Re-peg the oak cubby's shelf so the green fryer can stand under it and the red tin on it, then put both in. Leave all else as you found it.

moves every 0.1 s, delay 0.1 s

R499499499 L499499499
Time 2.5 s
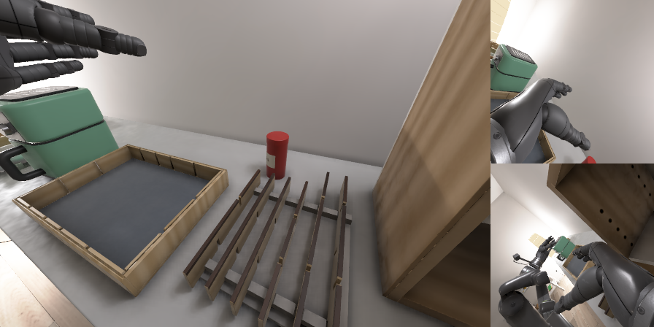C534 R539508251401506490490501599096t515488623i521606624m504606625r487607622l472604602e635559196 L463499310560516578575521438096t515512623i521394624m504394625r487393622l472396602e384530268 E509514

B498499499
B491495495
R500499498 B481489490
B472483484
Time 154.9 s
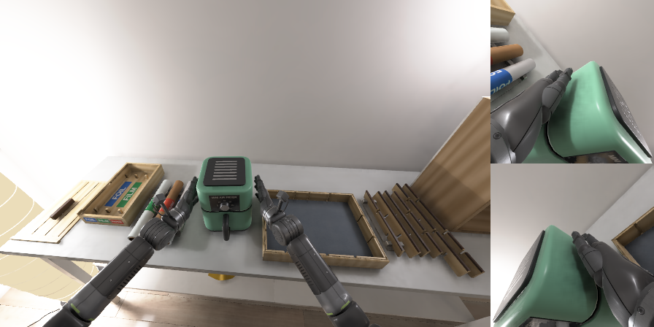C538 R497629367408509539540519590030t556604574i527643596m504654602r482645597l460622585e568636259 L471628366590508543544481412029t556396574i527357597m504347602r482355598l461380589e402625255 E500538

R484498498 L518499499
R483498498i500499501r500499501 L518498499i499501501
R481499498t499500501i500499502m501498502r501499502 L520498499i499501502l499499498
R482499497r501499502 L520498499l499499498
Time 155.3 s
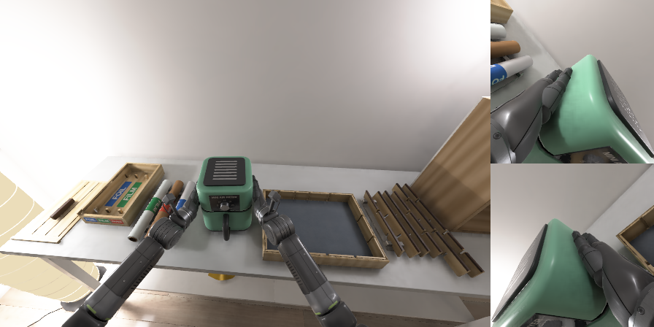C538 R493629368409509541542519589031t555604573i526645594m504656599r482647595l460624584e561637259 L475629368588510546547482413030t555395573i527356595m504346600r482354596l461378586e409629255 E500538

R482499497i501499502m501497504 L520498499t501501502m501502502
Ri501497504r501497504l500499502 Lm501502503r500502502l499500498
Rt500499503m501496505 Ll499500498
Rm501495505r501495505l500498503 Lt501502503m501503504r501503503l500500498
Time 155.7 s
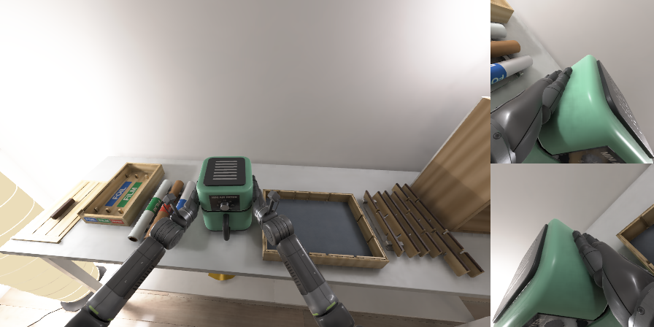C538 R493629369409509541542519589031t555605573i527646594m504656599r482648594l460624583e560637259 L475629368588509546547482414030t556395573i526355595m504345600r482354596l460377585e410629255 E500538

R482495497t499498503m502495506r501495506l500497503 L520494498t500502503i501502503m501503503l500500498
R482486497502497500500t499498504r501496505l500497503 L520485498m501504504r501503504l500500498
R482474496t499498504i501497504m502495506r501495506 L520474497502503500500t501502503i501503504l500500497
R482463494 L520463496i501505505m501504505l500499496
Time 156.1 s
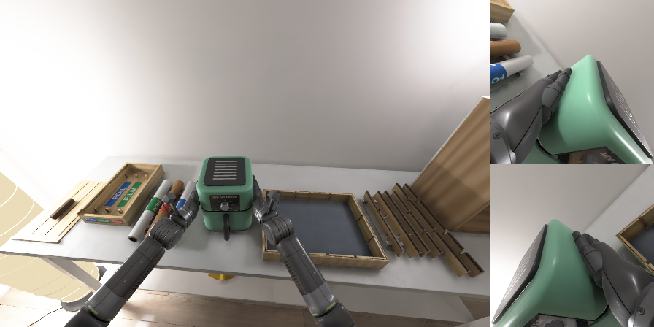C538 R493628368410509542543520588030t554605574i526645595m504655600r482647595l460624584e560637258 L475628367588509546547480414030t554395574i526355595m504345600r482354596l460377585e409629255 E500538

R482458492503497499500m502496505 L520459494i501506506r502504505
R482457492504496499500t503497503i501495505m502495505r503495505e495494516 L520459494503503501500i502505505m502505506e501495516
R486461486m502494506r503495506e508495514 L524462488i502504504l500498499e503498512
R495468474503497499500t504497503r503494506l502497503e523497506 L532469476503504502500r503505505l501501504e509504502
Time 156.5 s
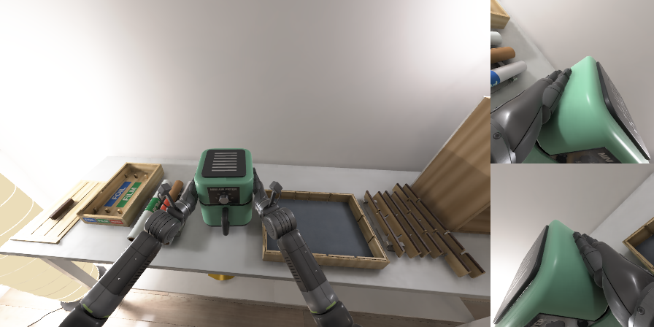C539 R493617367410508542543519588030t553605574i526645595m504655601r481646596l459623584e559637259 L475616366588508547547481414030t553395574i526356596m504345600r481353595l460376581e409628256 E500538

R505477461i502494505r503494507e534499493 L540479463502505502500t504503502m502506506
R512483451502497499500t504497503l502498503e535501480 L546485454502506502500r503506506
R513487449502497499500i502495505l502497504e528502472 L546488452t505503502i501504505m502506507
R511491452i502497504l502498503e523502469 L544491454501506501500t505504502l499501501
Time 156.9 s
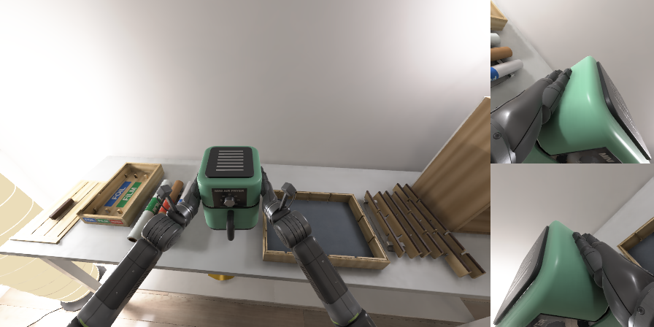C539 R500609356410508544544518588029t553605575i527643596m504654601r482645597l460622585e571637254 L483609355588508546547482413030t553395574i527356596m504346600r482354596l460376584e412631250 E500538

R507492459501497499500t504496503m502495506e519500474 L539492460t505504502i501504505r503506507
R502492469t504497503i501496505r503494506 L533493470t506504502m501506507
R496492479t506496502i501495506 L527492480i500505505l500502502
Rt507496502i500495505l500498502 L521493489t507503501m501505506r502506507
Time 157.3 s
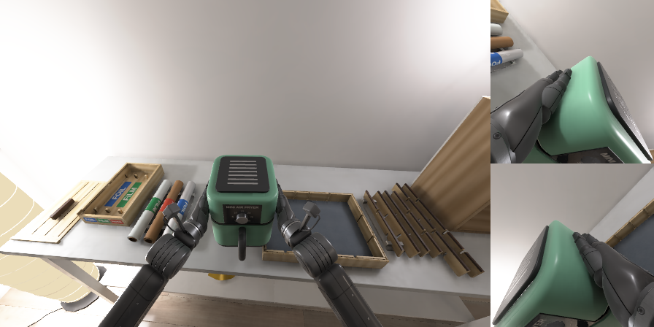C538 R509608342411508546546519587029t553605575i528643596m505653602r483645597l461622586e580637241 L491609341589508545546482413030t553396575i528356597m505346601r483355596l460376584e418636242 E500538

Rm500495505l500499501 Lm501506506l500502502
Rt507496502 Lt504502501
R484494496t507496501i499495505 Lt505503501m501507507l500502502
Lm501506506r502507507
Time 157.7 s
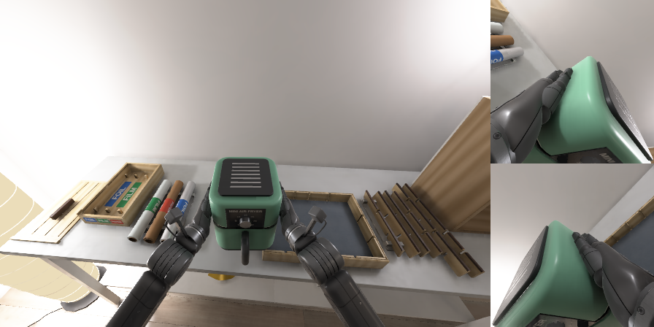C538 R510608339411508546546519587029t554604575i528643597m505653602r483645597l461623586e581637239 L493608339589508545546481413030t555396574i527357596m505346602r483355597l460377585e420637240 E500538

Rt508496501r501495506 B500496497
Rt507497502l499499501 Lt504502501l500502503 B498489491
B497480484
Rt506496502i499495506m500495505 B495472478
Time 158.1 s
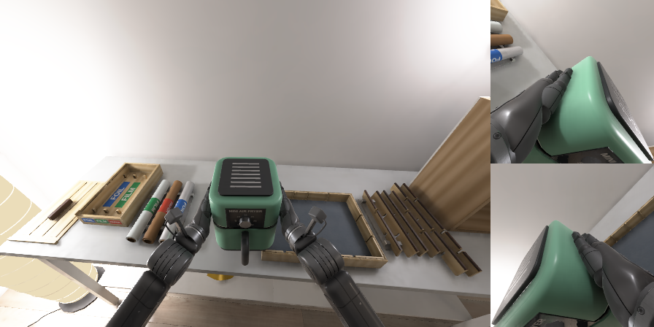C538 R511608339411509546546519587029t556604574i527643597m505653602r482645597l461623586e582637238 L493609339589508545546481413030t555396574i527357597m505346602r483355597l460377585e421636239 E500538

Rt504497502r502495505 Lt505503501i500504505l500502502 B494463473
Rt503498502i501494507 Ll501503503 B492457467
Rt505497502 Lm501506507r502507508 B491451462
Rt506496502m501495506 Lt504502501 B490445458
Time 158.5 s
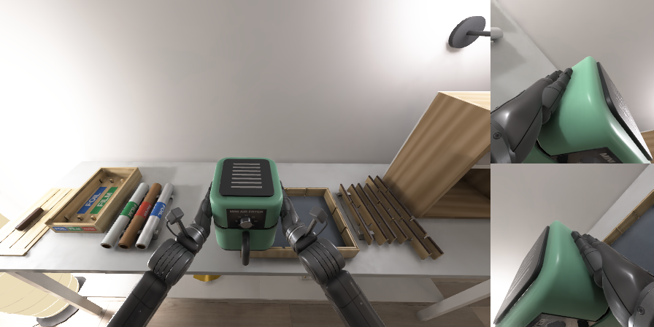C539 R511608339411508546546519587030t557604574i526644597m504653602r482645597l460623585e582637238 L493609339589508545546482413030t555396574i527356597m504346601r482355597l460377585e421637239 E500538

Rt507496502r502495506 B489440454
Rt505496502i501495506 Li500504504 B488436451
Lm501506506 B487434448
Rt506496502i502495506m501494506r502495505 Lr503507507 B487432447
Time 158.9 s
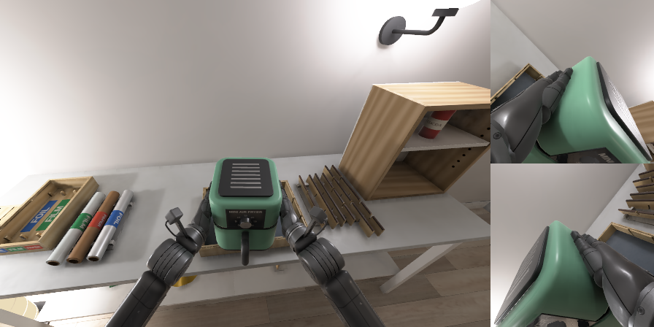C539 R511608339411508546546519587031t558603574i526644597m504654602r482645597l460623585e582637238 L493609339589508545546482413030t556396574i526356597m504346602r482355597l460377585e420636239 E500538

Rt504497502i502494507r502494506 B487430446
Rt503497502i502492508m502494506l501499501 Lm502507507 B487432448
Ri501491509r502494506 Li501505505 B487434449
Rt502498502 Li502505505 B487435450
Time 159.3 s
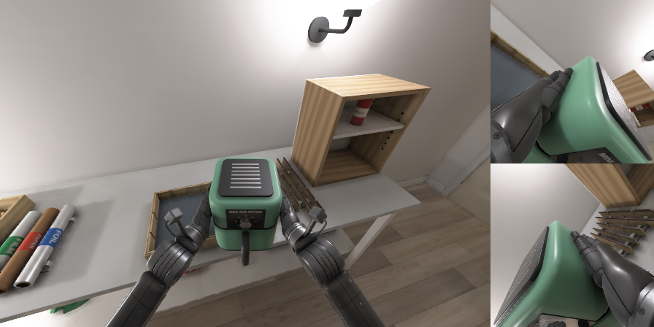C539 R510608339411508546546519587030t558603574i527644597m504653602r483645597l460623585e581637238 L493609339589508545546482413030t556396574i526356597m503346602r482355597l460377585e419636239 E500538

R482493495t503497502i501494506 Lt503502502r504507507 B488438452
Ri501494505 Lm503506507 B489443456
Rt502498502i501495505 Ll502502502 B491449460
Ri501495505 Lt504503502 B492454464
